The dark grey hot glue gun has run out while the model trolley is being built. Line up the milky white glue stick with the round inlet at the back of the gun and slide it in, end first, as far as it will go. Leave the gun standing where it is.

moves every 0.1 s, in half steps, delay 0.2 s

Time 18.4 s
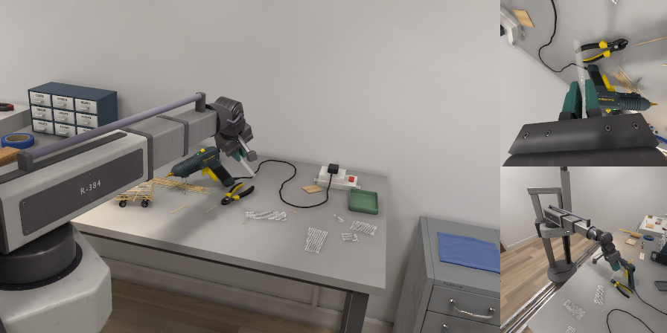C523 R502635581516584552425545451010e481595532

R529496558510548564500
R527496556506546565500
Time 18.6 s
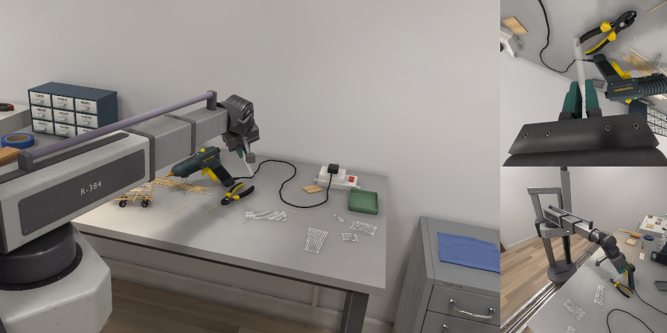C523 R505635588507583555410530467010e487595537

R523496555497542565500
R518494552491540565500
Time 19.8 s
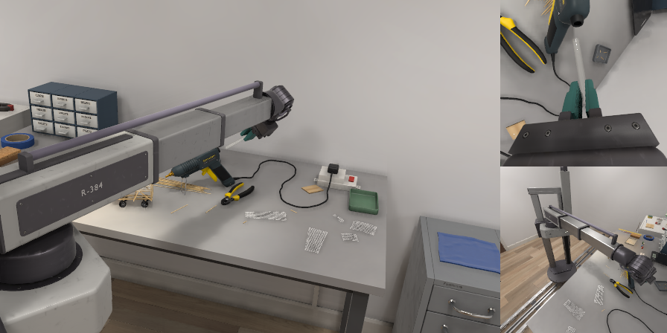C523 R506633615454578543443437553010e516595572

hold
hold
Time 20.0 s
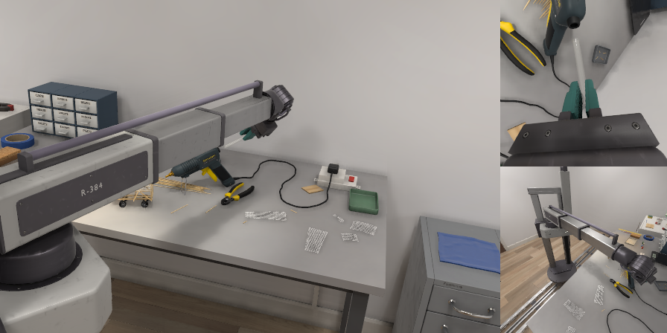C523 R506633615454578543445437554010e516595573

hold
R494504500497502500500
R489506497494502497500
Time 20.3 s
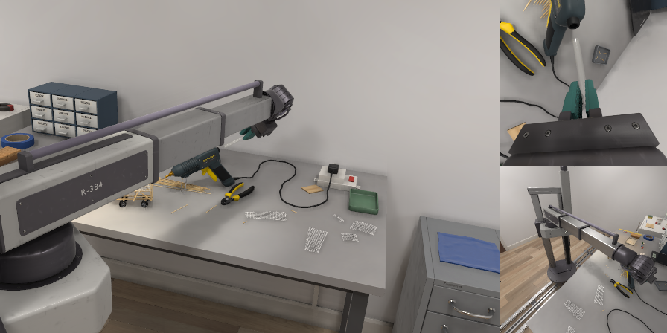C523 R506632615453578542445437554010e516595573

R485508495494502497500
R486506494494502497500
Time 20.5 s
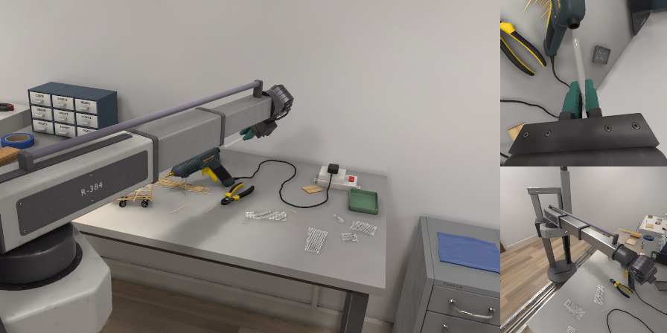C523 R506633615454578542445438555010e515595573

R490504495494502497500
R492504497496502498500
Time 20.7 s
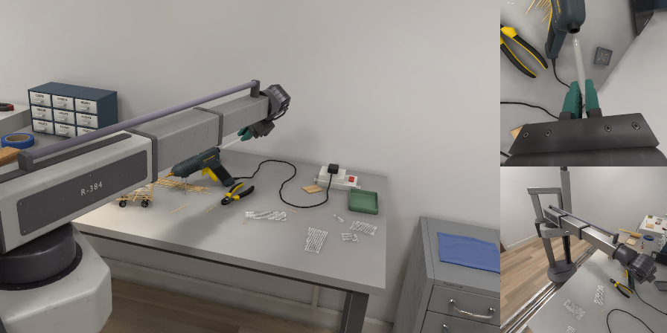C523 R504633614455579541444439557010e513595573

R492504497
R493504495497502500500
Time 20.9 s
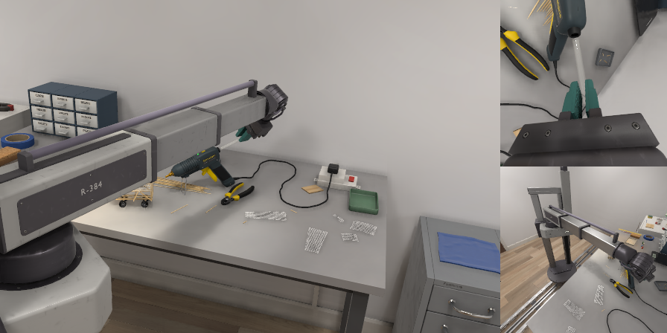C523 R503634614456581539444441559010e512595573

R493504495496502498500
R492502497
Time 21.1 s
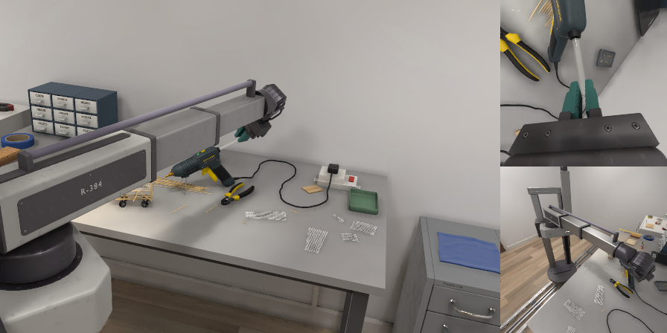C523 R502634613457581539444442559010e511595573

R492502497497500497500
R493502498
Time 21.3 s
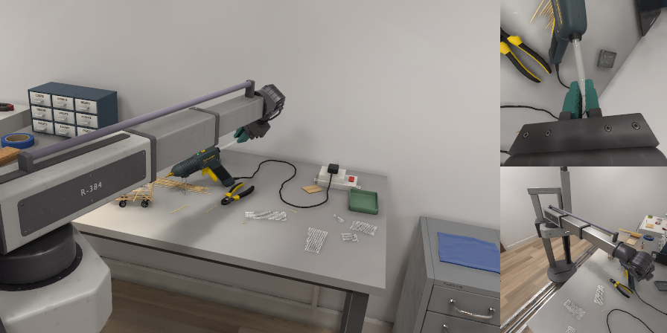C523 R501635613457582538445443561010e510595573

R496502498497502500500
R497502497
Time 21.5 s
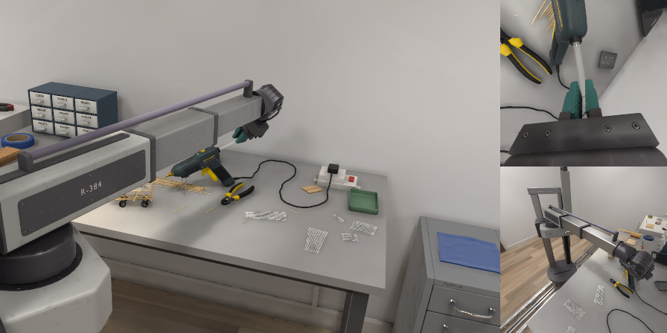C523 R500635613458583537444444561010e509595573

hold
hold
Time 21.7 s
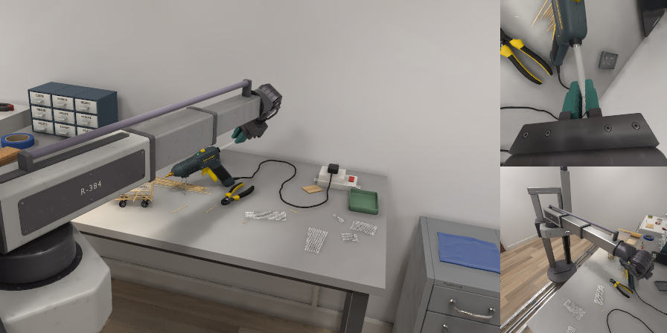C523 R500635612458583537444445562010e508595573

hold
R492504497496500498500
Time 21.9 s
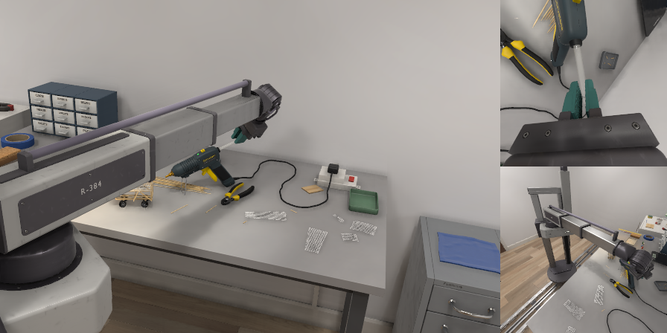C523 R500635612459583537445445562010e508595572

R483508494493502495500
R478508491492502494500
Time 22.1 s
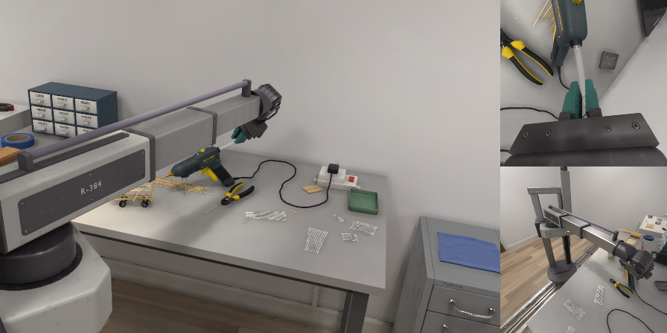C523 R500635612459583537445445563010e508595572

R479508489490504495500
R479508489490504495500
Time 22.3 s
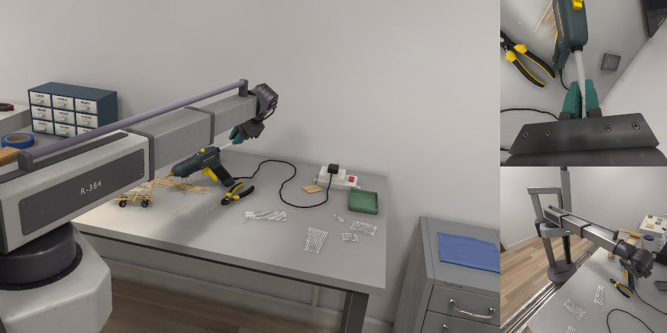C523 R498636611461585534444448565010e506595573

R479510489490504495500
R479510489489504494500
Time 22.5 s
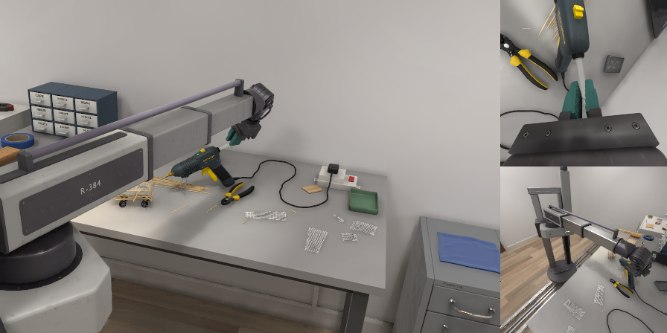C523 R495637610463587531444452568010e501595572

R481508491487506495500
R485504495490504495500
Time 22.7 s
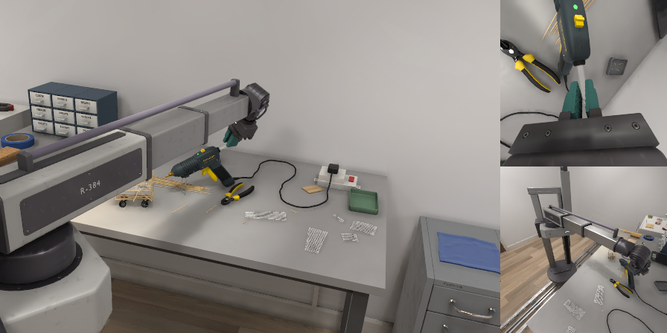C523 R493638609465589529444455570010e500595572

R489504497494502497500
R494504497496502498500
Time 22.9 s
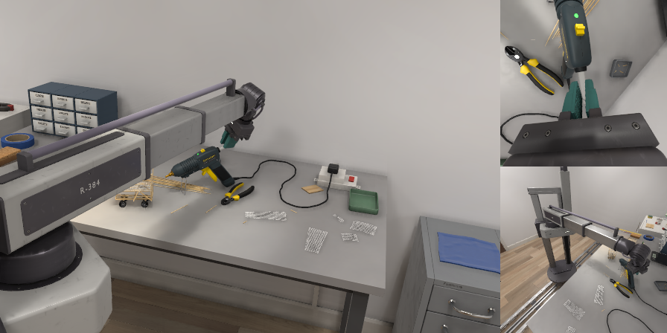C523 R491639608467591526445459573010e497595573

R496502498
R496502498
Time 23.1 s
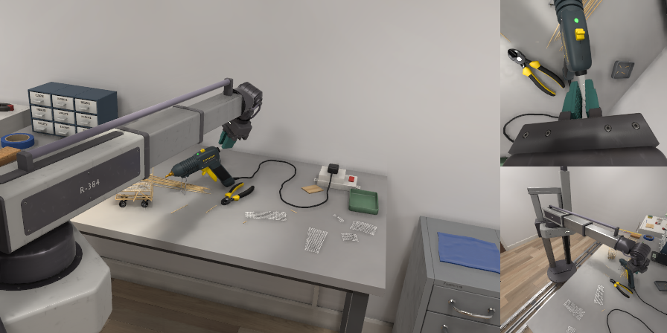C523 R490639608468591525445461574010e495595573

R497502497499500499500
R499500499
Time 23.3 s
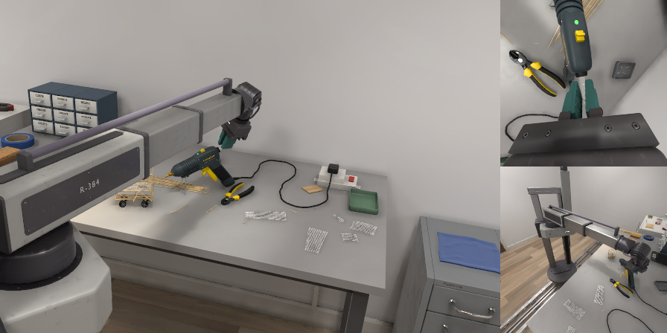C523 R490639608468592524445461574010e495595573

hold
R500500500
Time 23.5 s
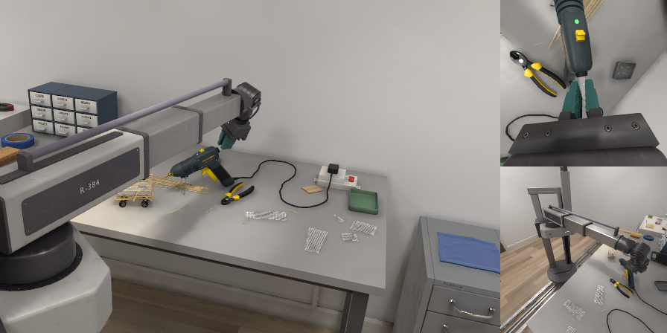C523 R490640607469592524445462575010e494595573

hold
hold
R500500500500500500516
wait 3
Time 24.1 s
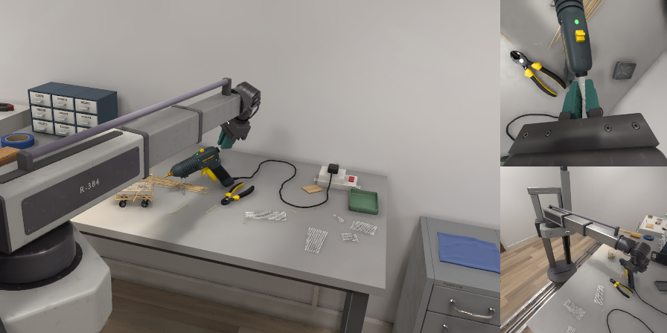C523 R490639607469592524445462575010e494595573

hold
hold
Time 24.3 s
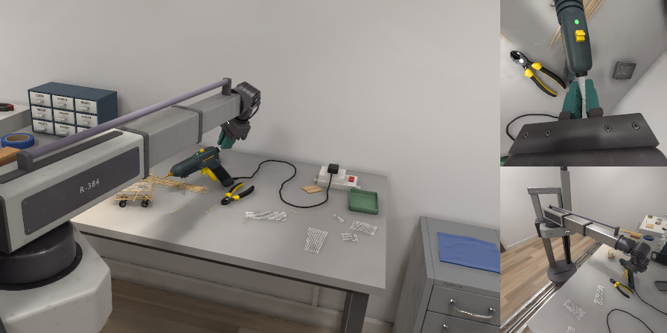C523 R490639607469592524445462575014e494595573

R506498503503500503514
R515494508510496505500
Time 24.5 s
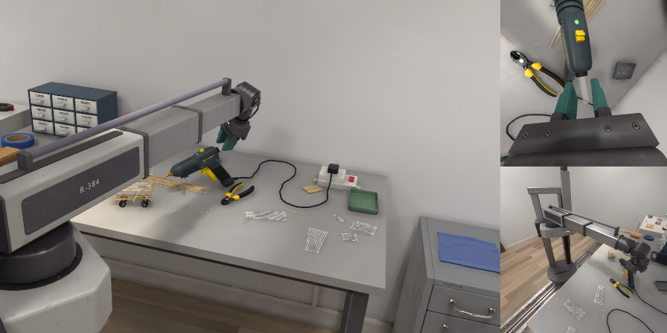C523 R490639607469592524445462575026e494595573

R535486517519492509516
R557478527529488514500
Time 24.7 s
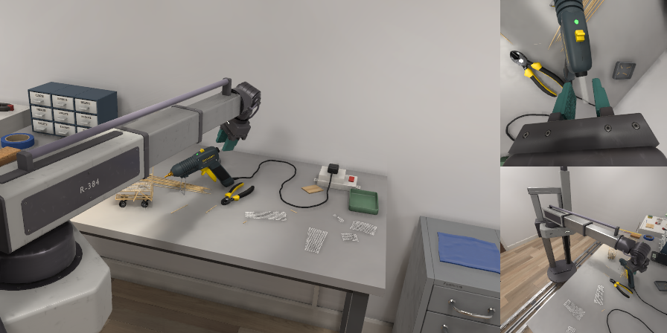C523 R490639608468592524445461574034e495595573

R572470534533486518500
R579466539533484518500
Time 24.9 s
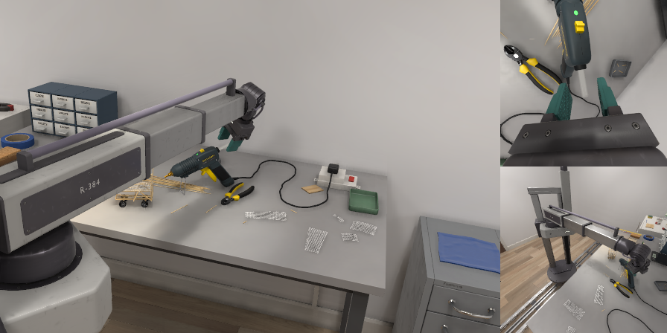C523 R493638609465589529444455570048e499595573

R578464537530486516500
R569468534528490513500
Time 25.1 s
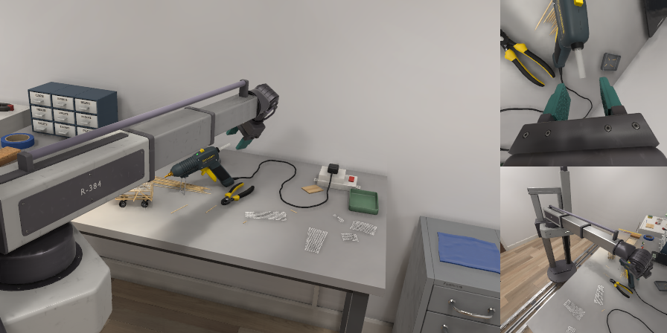C523 R500635613458583537444444561050e509595573

R550474522521492511500
R529484508514494506500
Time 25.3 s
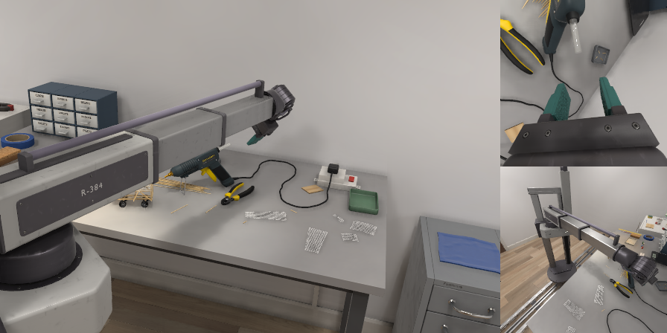C523 R509632617451576543445435552050e519595574

R513492499
R503496497504500502500
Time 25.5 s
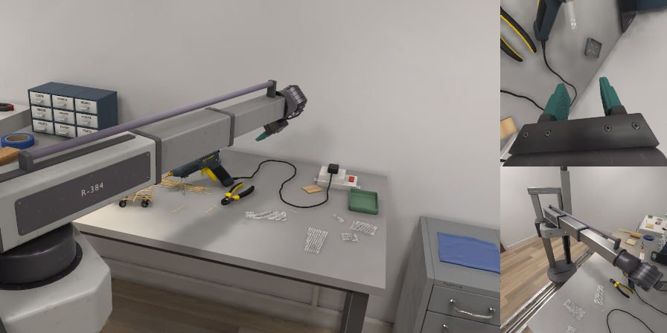C523 R514629619447570548446429545050e526594575

R501498499501500501500
R500500500
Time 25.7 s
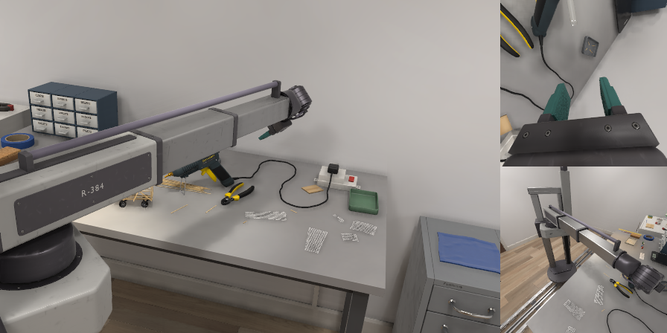C523 R516628619446568549446427542050e528594575

hold
hold
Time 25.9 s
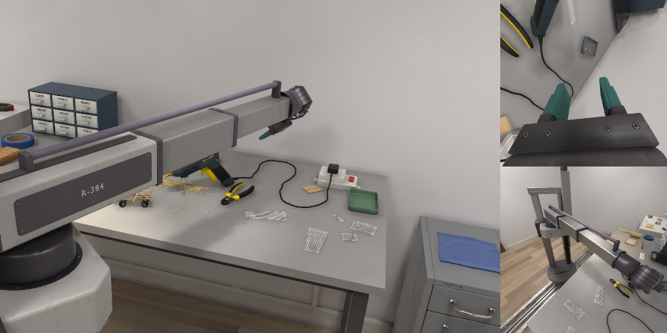C523 R516627619445568549446426541050e529594574

hold
hold
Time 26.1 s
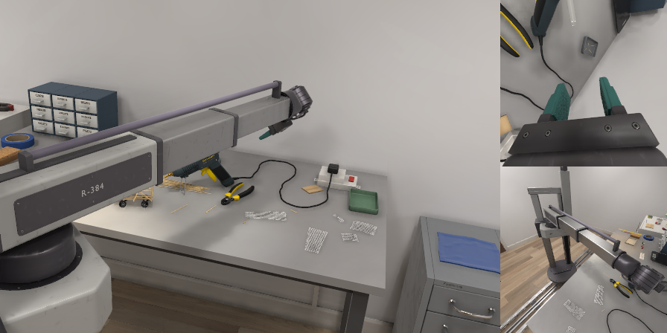C523 R516627619445568549446427541050e529594575

hold
hold
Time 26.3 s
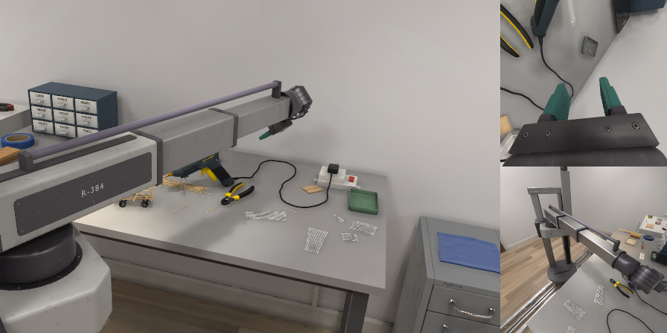C523 R516627619445568549446427541050e529594575

hold
hold
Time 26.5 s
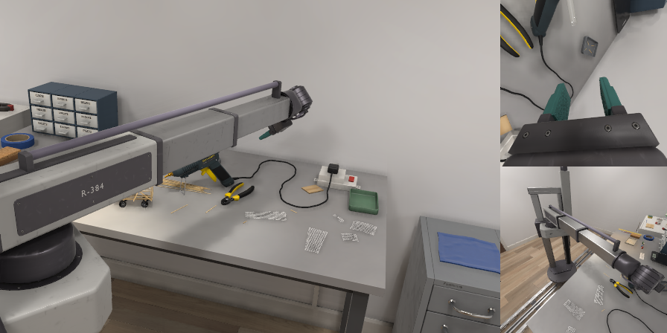C523 R516627619445568549446427541050e529594575

hold
hold
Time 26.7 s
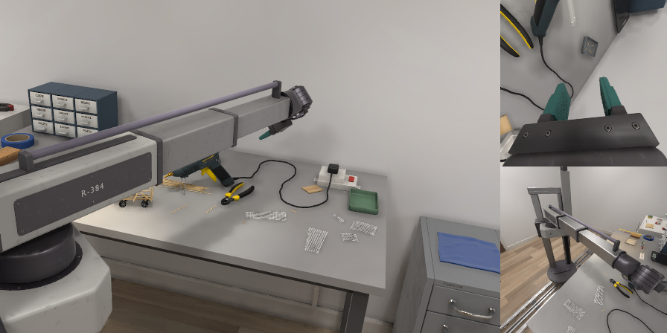C523 R516627619445568549446427541050e529594575

done
